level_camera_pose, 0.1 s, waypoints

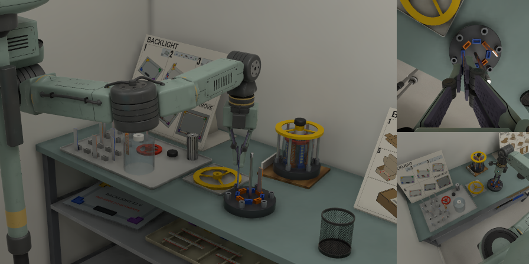R 117 693 1550, 0 100 -1, 99 0 -17, 3. Camera 827, 1 37 93, 100 -2 0
R529673637500600499599500483003

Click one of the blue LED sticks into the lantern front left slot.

R529678637500600499599499483000
